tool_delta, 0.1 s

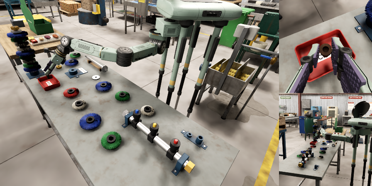R -578 515 863, -64 73 -22, -32 0 95, 22. Base. Camera 617, 3 61 79, 100 -5 0

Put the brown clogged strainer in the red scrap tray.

R498500502500500500495
